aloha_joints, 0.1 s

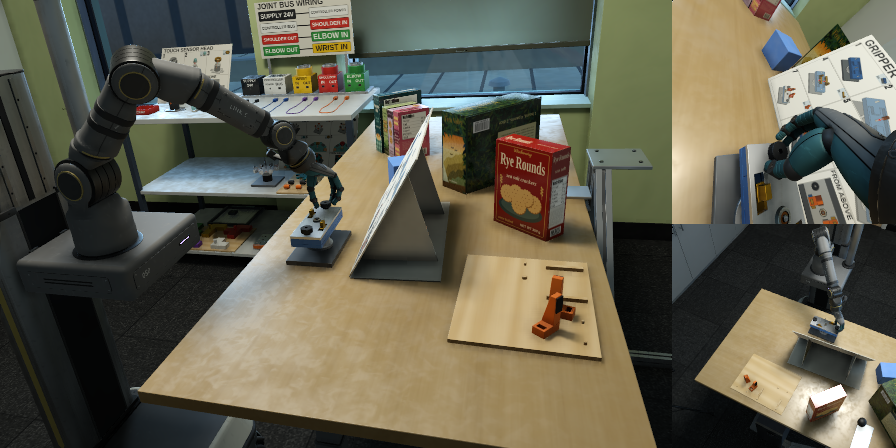R joints 4 33 38 104 -31 17 6, 484 268 95, -1 -3 -100, 71 70 -3, 31, tips 12 18 105, 20 61 105, 5 61 105. Torso joints 470. Base. Camera 891 -880 586, -29 86 -41, 96 28 -9
[0.063, 0.583, 0.665, 1.812, -0.544, 0.288, 0.101, 0.38, 0.012, 0.018, 0.105, 0.020, 0.061, 0.105, 0.005, 0.061, 0.105, 0.470, 0.000, 0.000, 0.000]

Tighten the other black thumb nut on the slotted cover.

[0.416, 0.991, 1.146, 1.610, -0.566, 0.632, -0.649, 0.38, 0.013, 0.017, 0.105, 0.020, 0.061, 0.105, 0.006, 0.061, 0.106, 0.470, 0.000, 0.000, 0.000]
